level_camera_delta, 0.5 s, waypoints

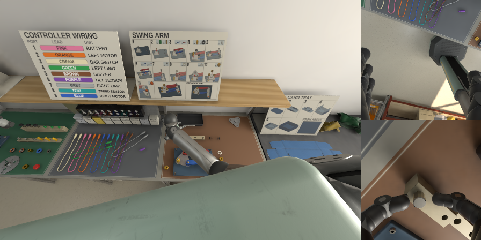R -52 773 393, 1 99 12, 66 -9 74, 27, tips 0 -23 128, 23 103 129, 0 21 130, -23 102 129. L -484 235 133, 0 100 0, 97 0 23, 126, tips 0 76 145, 23 -74 147, 0 -74 147, -23 -74 147. Base. Head -13 56. Camera 1616, 0 83 56, 100 0 0

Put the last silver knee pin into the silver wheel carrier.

R500502501500500500486t500505501i500500501m500491500r500500500 L500500500500500500500 B500500500 E501500
